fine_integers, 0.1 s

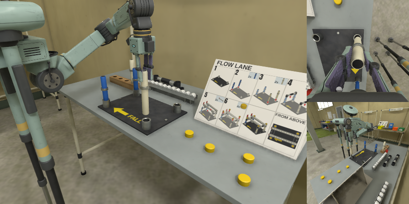R 468 -362 248, 0 1 -100, -100 2 0, 26. Base. Camera -47 -928 485, 64 64 -42, 70 -71 -2
46788,-36240,24765,-21958,22369,47,2629,0,0,0

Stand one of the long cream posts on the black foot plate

46857,-36167,23665,-21988,22396,-2,5,2,-2,0
